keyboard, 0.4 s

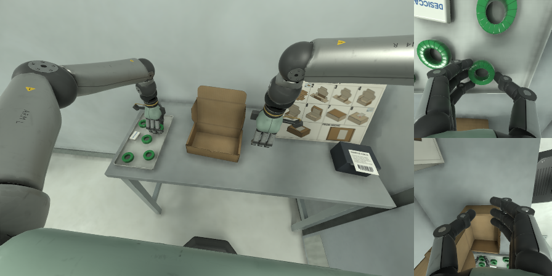R 201 464 377, 3 99 14, -23 14 -96, 27, tips 0 -23 145, 23 22 146, 0 21 146, -23 21 147. L -244 597 551, -1 100 -1, 22 1 98, 44, tips 0 28 144, 23 -26 146, 0 -33 146, -23 -22 144. Base. Camera 619, 0 78 62, 100 0 0

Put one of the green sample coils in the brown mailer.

L> d3 r28 s3 x15 thumb 0 -1 0
